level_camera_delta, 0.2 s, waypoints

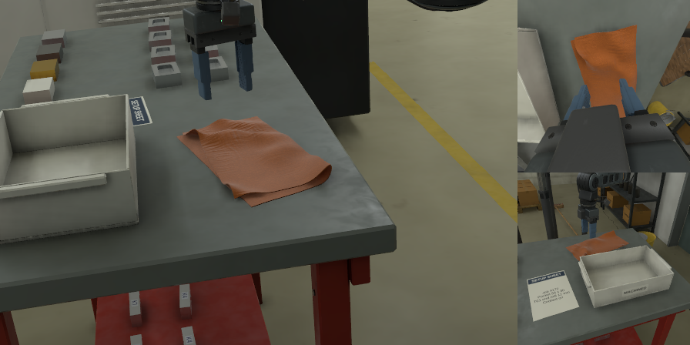R -82 386 1145, -1 100 1, 90 1 43, 57. Camera 1345, -3 42 91, 100 8 0

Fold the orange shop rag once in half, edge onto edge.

R500488483500500500498
